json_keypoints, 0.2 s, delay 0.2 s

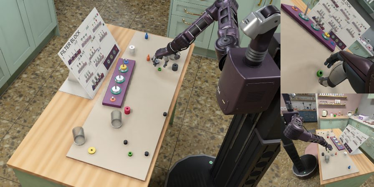R 258 -463 50, 0 0 -100, 93 -38 0, 36, tips 13 15 104, 20 64 105, 5 64 105, -8 34 56, -18 33 50. Base. Camera 562 749 1168, -11 -67 -74, -99 13 4
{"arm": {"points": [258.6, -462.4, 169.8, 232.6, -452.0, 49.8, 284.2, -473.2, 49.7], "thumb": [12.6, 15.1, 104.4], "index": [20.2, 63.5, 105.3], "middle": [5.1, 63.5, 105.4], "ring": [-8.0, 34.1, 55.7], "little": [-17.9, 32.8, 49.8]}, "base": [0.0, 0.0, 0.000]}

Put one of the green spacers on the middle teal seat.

{"arm": {"points": [260.1, -462.2, 149.5, 236.7, -452.9, 29.5, 283.5, -472.1, 29.5], "thumb": [12.6, 18.5, 103.9], "index": [19.6, 60.1, 104.8], "middle": [5.1, 60.0, 104.9], "ring": [-8.0, 34.2, 54.9], "little": [-18.0, 32.9, 49.6]}, "base": [0.1, -0.1, 0.000]}
